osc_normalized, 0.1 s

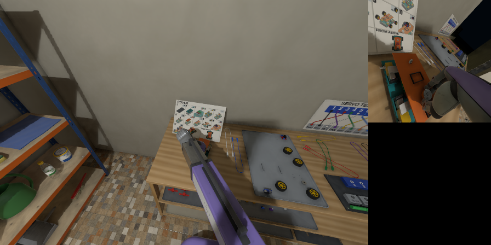R 630 181 908, 0 0 -100, 31 -95 0, 19, tips 14 29 122, 23 64 123, 6 63 123, -8 31 77, -18 32 69. Base. Camera 39 186 1680, 75 13 -65, 17 -99 0

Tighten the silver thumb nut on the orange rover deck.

[-0.003, 0.004, -0.003, -0.002, 0.002, -0.027, 0.94, -0.002, -0.023, 0.017, -0.001, 0.010, 0.006, 0.000, 0.010, 0.002, 0.000, -0.002, -0.007, 0.008, -0.003, -0.007, 0.000, 0.000, 0.000]
